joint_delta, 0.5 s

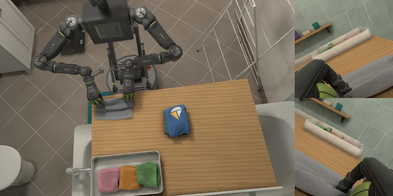R joints 73 49 -89 125 15 -64 92, 511 -104 899, 37 24 -90, 92 3 38, 6, tips 16 31 125, 22 51 126, 7 53 127, -13 48 122, -27 49 109. L joints 65 37 -81 124 12 -79 91, 501 52 900, 37 -22 -90, -93 -3 -38, 2, tips 16 -34 125, 22 -50 126, 5 -51 127, -13 -47 121, -28 -49 109. Torso joints 360. Base. Camera 1077 297 2248, -38 -7 -92, 8 99 -11

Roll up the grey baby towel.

R587482519446764482407495t505541480i496476488m498484492r500500500l500500500 L562492557444741491426498t504457478i496523488m501515492r500499500l500500500 T499 B500500500
